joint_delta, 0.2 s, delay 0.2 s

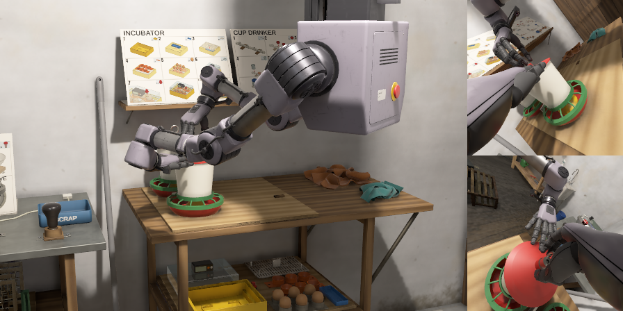R joints 54 4 62 41 -106 -68, 647 -207 250, 0 -1 -100, 18 98 -1, 36, tips 15 21 125, 23 72 126, 5 72 125, -11 40 66, -27 38 59. L joints 47 -14 44 54 -73 -86, 638 -73 147, 14 -45 -88, -6 88 -46, 30, tips 55 -104 74, 30 -143 97, 5 -154 101, -20 -145 97, -44 -122 85. Torso joints 547. Base. Camera -566 1372 641, 54 -81 -21, -83 -56 0

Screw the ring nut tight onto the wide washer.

R496499506501504512500t500500500i500500499r500500499l500500500 L494489496441501516485t500500500i498511511m500530523r500501500 T499 B500500500
